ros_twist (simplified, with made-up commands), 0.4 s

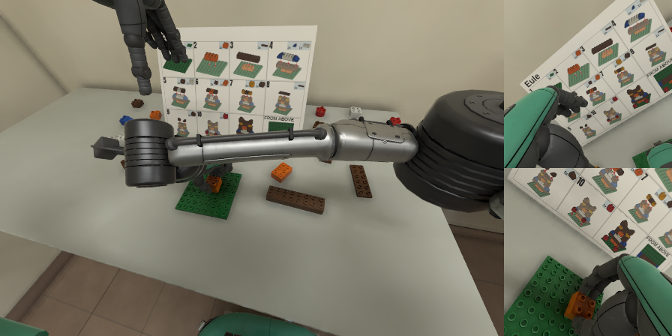R 443 172 47, 1 0 -100, 100 -6 1, 25, tips 15 25 124, 24 65 126, 7 66 125, -10 43 56, -22 41 51. L 495 217 269, 0 0 -100, -100 0 0, 96, tips 15 12 123, 21 -106 124, 4 -106 125, -13 -107 122, -28 -104 102. Base. Head 11 33. Camera 217 17 382, 63 16 -76, 18 -98 -6

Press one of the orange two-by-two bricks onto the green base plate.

right_twist: {linear: {x: 0.000, y: 0.002, z: -0.003}, angular: {x: -0.01, y: 0.00, z: 0.00}}
right_gripper: {position: 0.010}
right_thumb: {thumb_x: 0.000, thumb_y: 0.000, thumb_z: 0.000}
right_index: {index_x: 0.000, index_y: 0.000, index_z: 0.000}
right_middle: {middle_x: 0.000, middle_y: 0.000, middle_z: 0.000}
right_ring: {ring_x: 0.000, ring_y: 0.000, ring_z: 0.000}
right_little: {little_x: 0.000, little_y: 0.000, little_z: 0.000}
left_twist: {linear: {x: 0.000, y: 0.000, z: 0.000}, angular: {x: 0.00, y: 0.00, z: 0.00}}
left_gripper: {position: 0.096}
left_thumb: {thumb_x: 0.000, thumb_y: 0.000, thumb_z: 0.000}
left_index: {index_x: 0.000, index_y: 0.000, index_z: 0.000}
left_middle: {middle_x: 0.000, middle_y: 0.000, middle_z: 0.000}
left_ring: {ring_x: 0.000, ring_y: 0.000, ring_z: 0.000}
left_little: {little_x: 0.000, little_y: 0.000, little_z: 0.000}
cmd_vel: {linear: {x: 0.000, y: 0.000}, angular: {z: 0.000}}
head: {pan: 0.00, tilt: 0.00}
